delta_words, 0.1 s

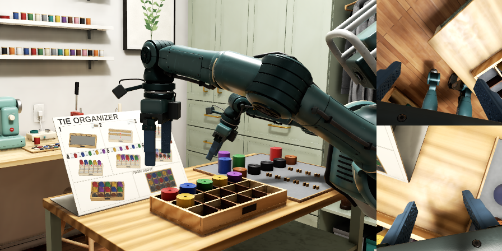R 92 332 1446, -40 91 13, 30 0 95, 68. L -61 201 875, 0 100 0, 21 0 98, 110. Base. Camera 443, 0 16 99, 100 -2 0

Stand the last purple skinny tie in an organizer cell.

R right 14 up 1 away 51 cw 2 B500500500
